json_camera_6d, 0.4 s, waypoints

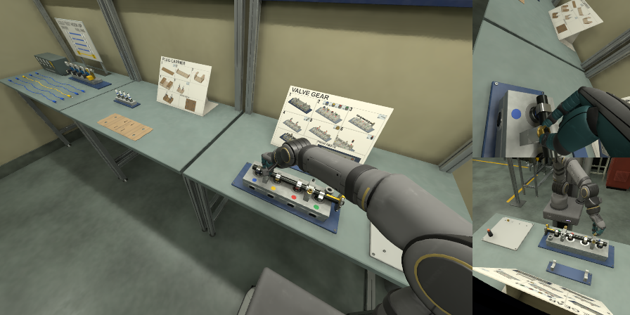R 113 54 641, 1 72 69, -30 -66 69, 1, tips 8 29 104, 14 46 105, 5 37 59. Base. Camera 596, 0 -71 -71
{"arm": {"position": [0.113, 0.054, 0.641], "rotation": [-0.955, 0.211, -0.210, -0.298, -0.660, 0.690], "gripper": 0.001, "thumb": [0.008, 0.029, 0.104], "index": [0.014, 0.046, 0.105], "middle": [0.005, 0.037, 0.059]}, "base": [0.000, 0.000, 0.000]}

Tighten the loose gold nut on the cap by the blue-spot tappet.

{"arm": {"position": [0.115, 0.052, 0.641], "rotation": [-0.860, -0.362, 0.359, 0.510, -0.607, 0.610], "gripper": 0.000, "thumb": [0.018, 0.058, 0.090], "index": [0.019, 0.020, 0.090], "middle": [0.005, 0.037, 0.056]}, "base": [0.000, 0.000, 0.000]}
